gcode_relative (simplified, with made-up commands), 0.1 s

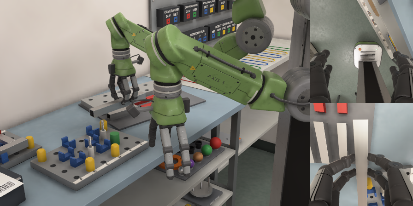R 375 -410 100, -2 0 -100, -45 89 1, 18, tips 18 -16 146, 18 18 146, -18 17 146, -18 -17 146. L 373 109 154, 0 0 -100, 0 -100 0, 126, tips 18 74 147, 18 -74 147, -18 -74 147, -18 74 147. Base. Camera 603 868 606, -24 -90 -38, -96 26 -2

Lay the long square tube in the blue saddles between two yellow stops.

T1 G91 G1 X20.5 Y12.5 Z2.0 A-0.2 B0.1 C1.1 S2.9
